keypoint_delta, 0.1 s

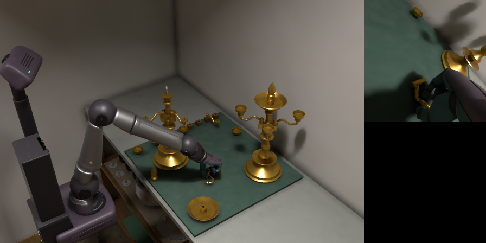R 82 1230 1301, 2 100 -9, 83 3 55, 10, tips 15 29 124, 15 65 126, 7 44 74, -10 40 66, -22 39 59. Base. Camera 1258, -2 59 81, 100 3 0

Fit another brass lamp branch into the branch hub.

R500501500504499502496499497t500502500i500497500m500500500r500500500l500500500 B500500500
